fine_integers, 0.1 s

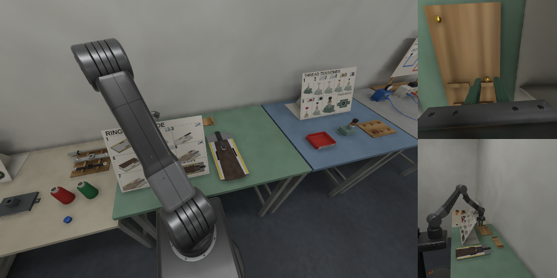R 594 166 68, 0 -1 -100, -100 -8 0, 26. Base. Head -14 47. Camera -91 -17 721, 66 -17 -73, -24 -97 0
59441,16637,6847,23029,-21309,82,2582,0,0,0,-2439,8206

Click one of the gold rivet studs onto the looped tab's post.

59526,17872,5842,22601,-21847,13,2582,-11,9,1,-2451,8197
